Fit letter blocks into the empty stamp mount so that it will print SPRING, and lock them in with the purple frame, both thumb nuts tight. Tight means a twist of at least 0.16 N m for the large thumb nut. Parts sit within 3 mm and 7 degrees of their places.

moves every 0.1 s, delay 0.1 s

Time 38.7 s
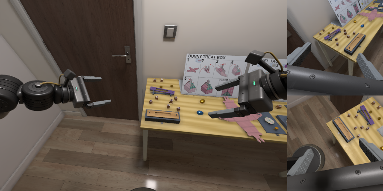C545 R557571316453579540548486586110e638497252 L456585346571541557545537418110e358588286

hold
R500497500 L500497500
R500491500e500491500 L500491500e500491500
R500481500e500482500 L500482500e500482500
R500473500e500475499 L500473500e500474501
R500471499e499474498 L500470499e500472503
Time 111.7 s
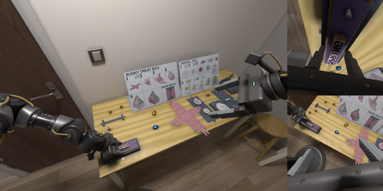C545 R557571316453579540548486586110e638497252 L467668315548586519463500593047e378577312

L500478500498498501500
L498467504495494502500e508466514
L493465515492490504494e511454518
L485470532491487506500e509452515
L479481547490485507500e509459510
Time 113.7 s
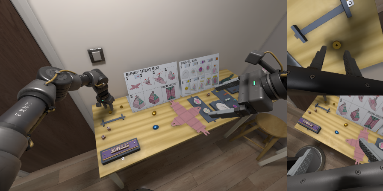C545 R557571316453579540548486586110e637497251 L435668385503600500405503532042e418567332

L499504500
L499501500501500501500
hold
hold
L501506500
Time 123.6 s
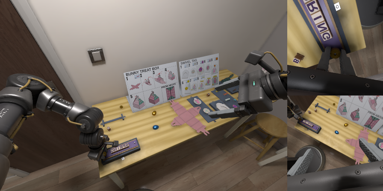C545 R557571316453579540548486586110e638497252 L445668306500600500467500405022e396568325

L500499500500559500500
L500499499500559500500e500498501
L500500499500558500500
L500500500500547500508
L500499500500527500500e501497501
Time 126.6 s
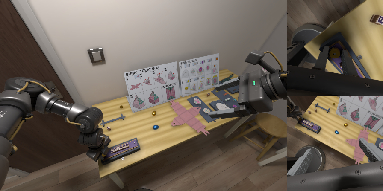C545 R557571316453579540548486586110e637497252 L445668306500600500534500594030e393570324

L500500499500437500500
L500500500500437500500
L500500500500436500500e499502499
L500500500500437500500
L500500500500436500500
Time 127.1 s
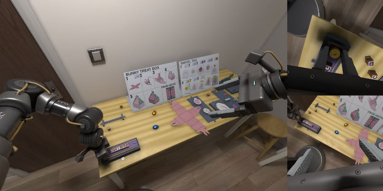C545 R557571316453579540548486586110e637497252 L445668306500600500436500577030e393571324

L500500500500449500500e499500500
L500500500500471500500
L500499500
hold
L500500500500500500481
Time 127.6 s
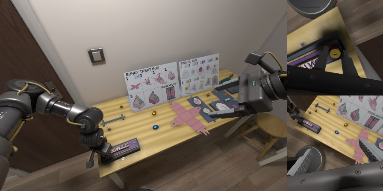C545 R557571316453579540548486586110e637497252 L445668306500600500405500530030e393572323

hold
hold
hold
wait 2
L500500500500523500500
L500500500500546500500
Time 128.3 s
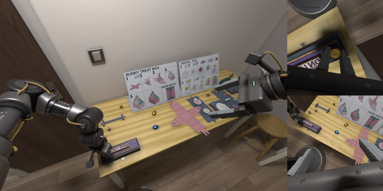C545 R557571316453579540548486586110e638497252 L445668306500600500405500530022e393572324

L500500500500561500500e501498501
L500500500500563500500
L500500500500564500500
L500500499500564500500e502498501
L500500499500563500500
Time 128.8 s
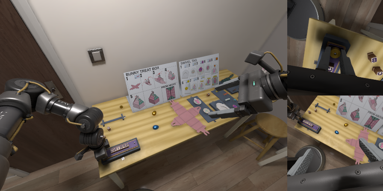C545 R557571316453579540548486586110e637497252 L445668306500600500464500593022e393571324

L500500499500563500500
L500500500500563500500e502498501
L500500500500563500500
L500500500500563500500
L499500500500564500500e502496501
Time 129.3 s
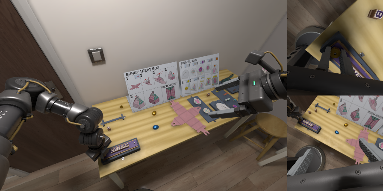C545 R557570316453579540548486586110e638497252 L445667306500600500570500571022e394570324

L499500500500563500500
L499500500500563500500
L500500500500563500500
L500500500500564500500
L500500500500564500500e503496502
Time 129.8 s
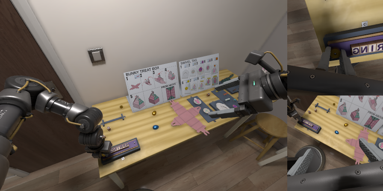C545 R557571316453579540548486586110e637497252 L445668306500600500599500486022e394569324

L500500500500563500500
L500500500500563500500
L500500500500563500500
L500500500500563500500e503497502
L500500500500564500500
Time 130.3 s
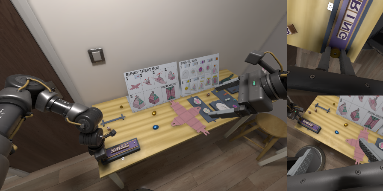C545 R557571316453579540548486586110e637497252 L445668306500600500537500407022e394568325

L500500500500564500500
L500500500500563500500
L500500500500563500500e501498501
L500500500500563500500
L500500500500563500500e503496502
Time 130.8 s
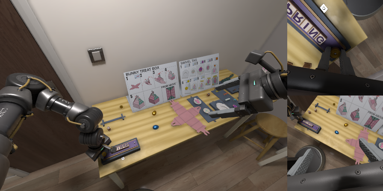C545 R557570316453579540548486586110e637497252 L445668306500600500438500422022e395567325

L500500500500560500510
L500500500500540500509
hold
L500500500500504500500
L500500500500497500500
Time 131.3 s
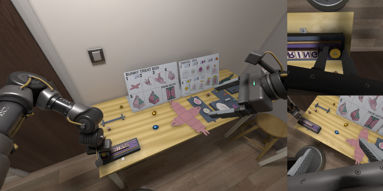C545 R557571316453579540548486586110e637497252 L445668306500600500401500487031e396566326

L500500500500477500500
L500500500500455500500e498502499
L500500499500440500500
L500500500500437500500e499500500
L500500500500437500500
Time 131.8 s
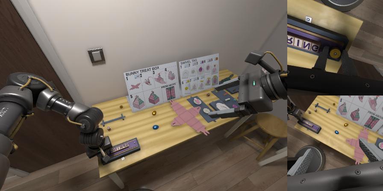C545 R557571316453579540548486586110e637497252 L445668306500600500418500443031e396567326

L500500500501436500500
L500500500501437500500
L500500500500437500500e500501499
L500500500500437500500
L500500500500437500500
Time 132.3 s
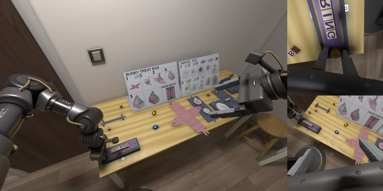C545 R557571316453579540548486586110e637497252 L445668306500600500508500400031e395568325

L500500500500437500500
L500500500500436500500e499502499
L500500499500437500500
L500500500500437500500
L500499500500437500500e499501499
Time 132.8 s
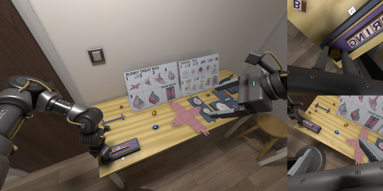C545 R557571316453579540548486586110e638497252 L445668306500600500590500457031e395569325

L500500500500438500500
L500500500500437500500
L500500500500436500500e500500500
L499500500500437500500
L500500500500437500500
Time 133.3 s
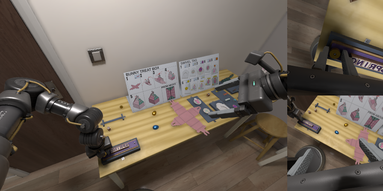C545 R557571316453579540548486586110e638497252 L445668306500600500583500556031e393570324

L500500500500437500500
L500499500500437500500e501500500
L500500499500437500500
L500500500500437500500
L500500499500436500500
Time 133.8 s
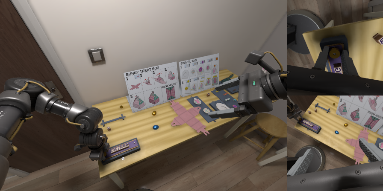C545 R557571316453579540548486586110e638497252 L445668306500600500493500600031e393571324

L500500500500436500500
L500500500500436500500e500500501
L500500500499441500500
L500499500500461500500
L500500500500481500500
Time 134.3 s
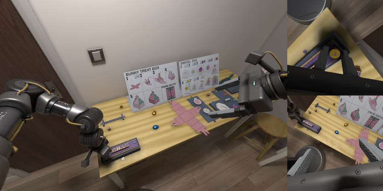C545 R557571316453579540548486586110e638497252 L445668306500600500411500545031e393572324

hold
L500500500500500500480
hold
hold
hold
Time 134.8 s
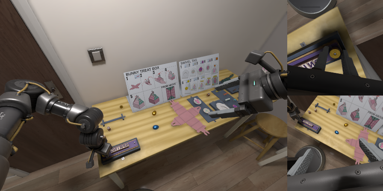C545 R557570316453579540548486586110e638497252 L445668306500600500405500530027e393572323

hold
hold
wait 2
L500500500500523500500
L500500500500546500500
L500500500500561500500e501497501
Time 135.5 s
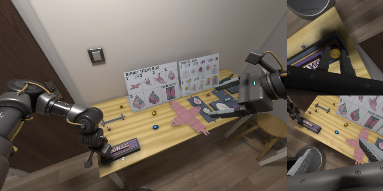C545 R557571316453579540548486586110e637497252 L445668306500600500411500546022e393572323

L500500500500563500500
L500500500500564500500
L500500500500564500500e502498501
L500500499500563500500
L500500499500563500500
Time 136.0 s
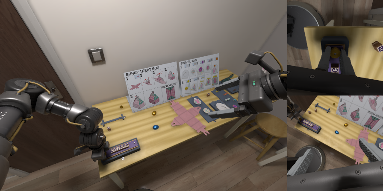C545 R557571316453579540548486586110e638497252 L445668306500600500495500600022e393571324

L500500499500563500500e502497501
L500500500500563500500
L499500500500563500500
L499500500500563500500
L500500500500564500500e503497502
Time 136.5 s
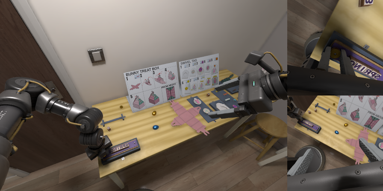C545 R557571316453579540548486586110e637497252 L445668306500600500583500555022e394570324

L500500500500563500500
L500500500500564500500
L500500500500563500500
L500500500500564500500e503496502
L500500500500563500500
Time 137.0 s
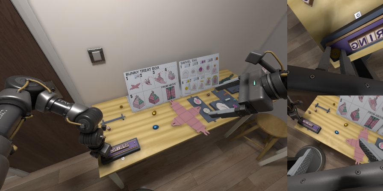C545 R557570316453579540548486586110e637497252 L445668306500600500589500455022e394569324

L500500500500563500500
L500500500500563500500
L500500500500564500500
L500500500500563500500e502497502
L500500500500563500500
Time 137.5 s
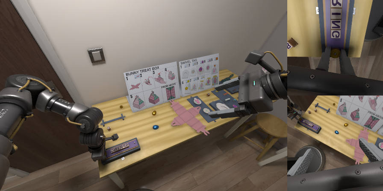C545 R557571316453579540548486586110e637497252 L445668306500600500506500400022e395568325

L500500500500563500500
L500500500500563500500e500498501
L500500500500564500500
L500500500500564500500e504495502
L500500500500560500510
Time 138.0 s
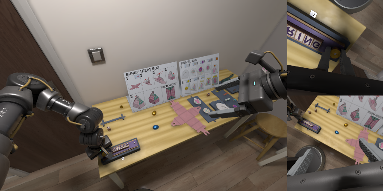C545 R557571316453579540548486586110e637497252 L445668306500600500417500444022e396567326

L500500500500541500509
hold
L500500500500504500500
L500500500500497500500
L500500500500478500500
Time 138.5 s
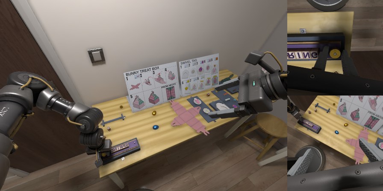C545 R557571316453579540548486586110e638497252 L445668306500600500401500487031e396566326

L500500499500457500500
L500500499500444500500
L499500499500440500500e498502499
L500500500500440500500
L500500501500439500500
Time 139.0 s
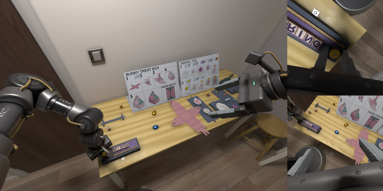C545 R557571316453579540548486586110e638497252 L445668306500600500436500423031e396568326

L500500501500439500500e498500500
L499500500500439500500
L500500500500440500500
L500500499500440500500
L500500500500440500500e500500500
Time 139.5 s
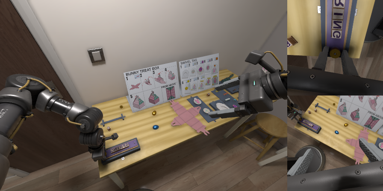C545 R557570316453579540548486586110e637497252 L445668306500600500531500405031e395568325

L500500500500440500500
L500500500500440500500
L500500500500440500500
L500500500500440500500
L500500500500440500500e501500500
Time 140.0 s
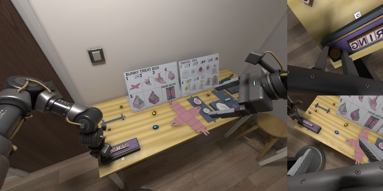C545 R557571316453579540548486586110e637497252 L445668306500600500597500474031e394569324

L500500500500439500500
L500500500500440500500
L500500500500439500500
L500500500500439501500
L500500499500439500500e502501500
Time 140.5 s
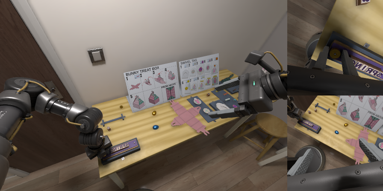C545 R557571316453579540548486586110e637497252 L445668306500600500574500567031e393570324

L500500499500443500500
L500500500500462500500
L500500500500483500500
hold
L500500500500500500480
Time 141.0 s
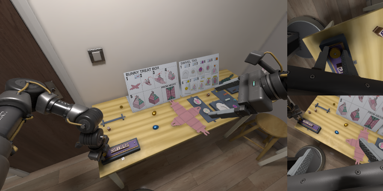C545 R557571316453579540548486586110e637497252 L445668306500600500519500598031e393571324

hold
hold
hold
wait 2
L500500500500522500500
L500500500500544500500
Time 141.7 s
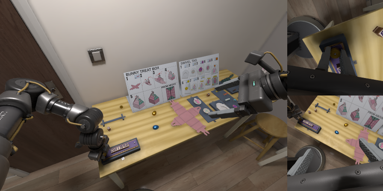C545 R557571316453579540548486586110e638497252 L445668306500600500520500598022e394571324

L500500500500558500500e501496502
L500500500500559500500
L500500500500560500500
L500500500500560500500
L500500500500560500500
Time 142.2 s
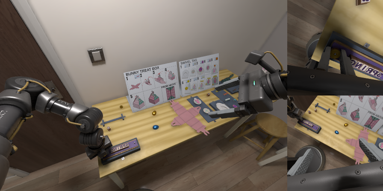C545 R557571316453579540548486586110e637497252 L445668306500600500586500551022e394570324

L500500500500561500500e503496502
L500500500500560500500
L500500500500561500500
L500500500500560500500
L500500500500560500500e502498501
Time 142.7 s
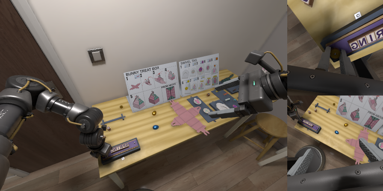C545 R557571316453579540548486586110e637497252 L445668306500600500590500456022e394569325

L500500500500560500500
L500501500500560500500
L500501500500560500500e502497502
L500501500500559500500
L500501500500549500500
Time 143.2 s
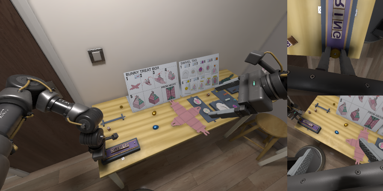C545 R557571316453579540548486586110e637497252 L445668306500600500512500401022e395568325

L500501500500538500500
L500501500500528500500
L500501500500520500500
L500501500500511500500
L500501500500505500500
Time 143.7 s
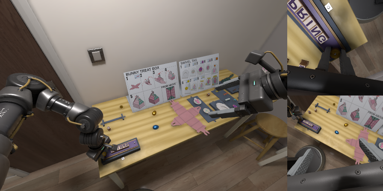C545 R557570316453579540548486586110e637497252 L445668306500600500454500411022e395568326

hold
hold
L500501500500505500500
L500501500500511500500
L500501500500520500500
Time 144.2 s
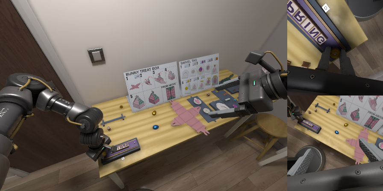C545 R557570316453579540548486586110e637497252 L445668306500600500449500414022e395568326

L500501500500526500500e503496502
L500501500500525500500
L500501500500519500500
L500500500500511500500
hold
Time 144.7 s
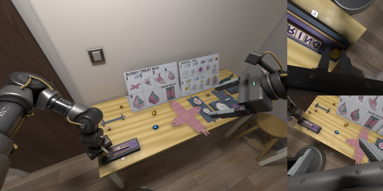C545 R557571316453579540548486586110e637497252 L445668306500600500424500435022e396567326

L500500500500502500500
hold
hold
L500500500500506500500
L500501500500512500500
